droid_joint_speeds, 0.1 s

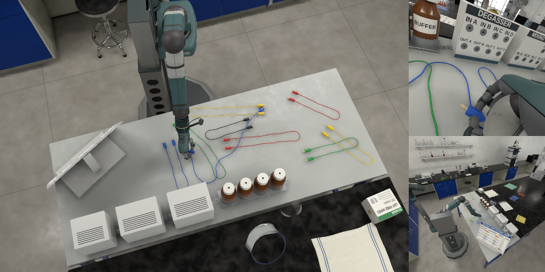R joints 91 50 112 -22 30, 78 -564 17, 30 -12 -95, -42 -91 -2, 2, tips 19 34 106, 19 57 108, 7 45 63. Torso joints 661. Base. Camera 134 -1345 1943, 1 41 -91, 100 -8 -3

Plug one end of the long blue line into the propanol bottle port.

[-0.29, 0.16, -0.30, 0.13, 0.01, 1.00, 0.000, 0.000, 0.000, 0.003, -0.010, -0.003, 0.000, 0.000, 0.000, 0.000, 0.000, 0.000, 0.00]
